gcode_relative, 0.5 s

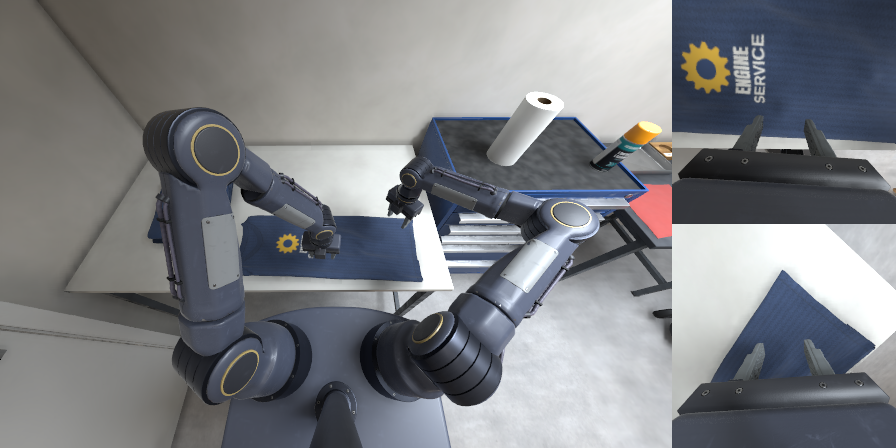R 488 -219 926, 0 0 -100, -78 -62 0, 56. L 362 44 901, 7 3 -100, -9 -100 -3, 59. Base. Head 0 57. Camera 43 -1 1588, 54 0 -84, 0 -100 0

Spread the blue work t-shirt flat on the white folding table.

T2 G91 G1 X-0.9 Y-12.4 Z1.1 A-1.3 B-0.8 C2.6 S58.6
